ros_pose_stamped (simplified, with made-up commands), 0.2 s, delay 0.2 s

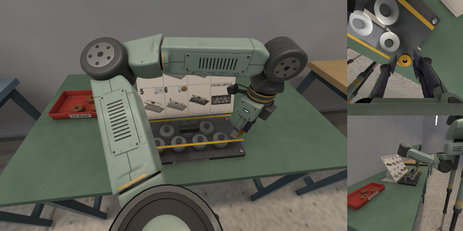R 487 -261 106, 0 0 -100, 55 -84 0, 38. Base. Head -7 49. Camera 234 -9 496, 66 -8 -75, -12 -99 0
pose: {position: {x: 0.4869, y: -0.2615, z: 0.1062}, orientation: {x: 0.958, y: 0.287, z: -0.001, w: 0.002}}
gripper: {position: 0.0378}
base: {forward: 0.0000, left: 0.0000, turn_left: 0.000}
head: {pan: -0.120, tilt: 0.848}

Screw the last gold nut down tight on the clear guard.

pose: {position: {x: 0.4864, y: -0.2613, z: 0.1063}, orientation: {x: 0.970, y: 0.241, z: 0.000, w: 0.001}}
gripper: {position: 0.0164}
base: {forward: 0.0000, left: 0.0001, turn_left: 0.000}
